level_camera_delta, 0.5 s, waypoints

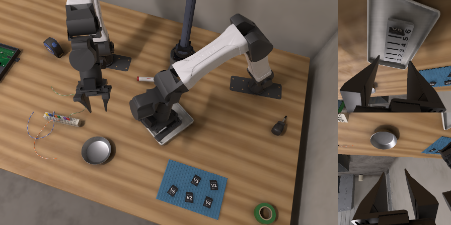R -186 741 365, 6 73 -68, 99 4 13, 42. L 17 860 373, -14 98 -13, 68 0 -73, 62. Camera 908, 3 90 43, 100 -3 0

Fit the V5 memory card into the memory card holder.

R500500500500500500500 L519416525497501506500
